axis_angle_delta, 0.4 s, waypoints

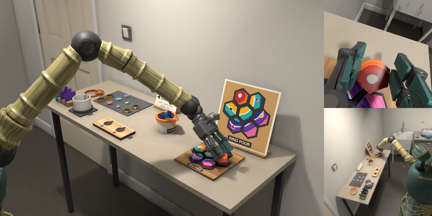R 611 -915 96, -14 -74 -66, -98 19 0, 49. Base. Camera -589 -1414 910, 75 49 -43, 54 -84 -2

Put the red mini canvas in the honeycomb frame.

position: 8.6 6.8 -0.5; rotation: 0.00 0.01 -1.00 24.3; gripper: 4.1
base: 0.0 0.0 0.0
